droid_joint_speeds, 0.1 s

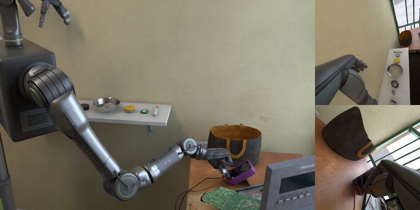R joints 20 16 83 -18 -49 13, 752 -446 62, 30 -44 -85, 93 -5 35, 0, tips 9 51 148, 21 56 148, 7 53 80, -12 50 71, -26 48 65. L joints 47 129 133 123 -73 48, 339 368 661, 0 0 -100, -100 0 0, 114, tips 18 13 147, 25 -124 148, 5 -124 149, -15 -125 145, -33 -123 122. Torso joints 793. Camera -230 -1247 889, 55 74 -38, 80 -60 0

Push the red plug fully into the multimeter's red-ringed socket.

[-0.11, 0.04, 0.12, 0.10, 0.15, -0.09, 1.00, -0.002, -0.028, 0.011, -0.004, 0.036, 0.010, 0.000, -0.005, 0.010, 0.000, -0.005, 0.009, -0.003, -0.004, 0.017, 0.04, -0.02, 0.01, 0.00, -0.03, 0.02, 0.00, 0.000, 0.000, 0.000, 0.000, 0.000, 0.000, 0.000, 0.000, 0.000, 0.000, 0.000, 0.000, 0.000, 0.000, 0.000, 0.001]
